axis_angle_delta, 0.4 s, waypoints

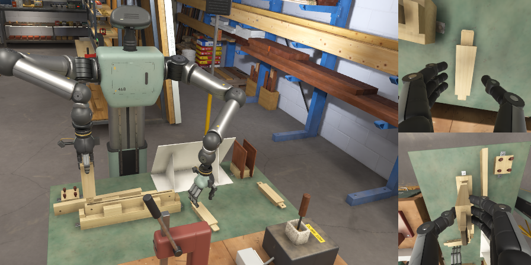R 437 -248 288, 0 0 -100, -100 -1 0, 18, tips 0 -19 144, 23 17 146, 0 17 146, -23 16 146. L 515 246 86, 0 0 -100, -16 99 0, 66, tips 0 42 145, 23 -41 146, 0 -41 147, -23 -41 147. Base. Camera 1631 -262 1033, -83 34 -44, 35 93 7

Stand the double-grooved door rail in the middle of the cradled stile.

right rotation: 0.34 -0.01 -0.94 0.1; gripper: 0.3; thumb: 0.0 2.3 -1.0; index: 0.0 -1.3 -0.5; middle: 0.0 -1.3 -0.5; ring: 0.0 -1.3 -0.5
left position: 0.0 0.0 -0.4; rotation: -0.33 0.20 0.92 0.2; gripper: 6.6; thumb: 0.0 0.1 0.0; index: 0.0 0.0 0.0; middle: 0.0 0.0 0.0; ring: 0.0 0.0 0.0
base: 0.0 0.1 0.0
